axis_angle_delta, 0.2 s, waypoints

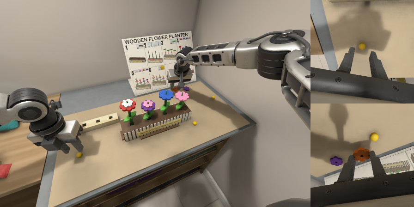R 632 -247 879, 30 -2 -95, 7 100 0, 33. L 371 211 885, 0 0 -100, -9 -100 0, 34. Base. Head -13 44. Camera 121 -18 1286, 70 -16 -69, -22 -98 0

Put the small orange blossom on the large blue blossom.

right position: -3.1 1.5 4.4; rotation: 0.07 0.31 -0.95 1.6; gripper: 0.0
left position: 0.0 0.0 0.0
base: 0.0 0.0 0.0
head: -0.1 0.0
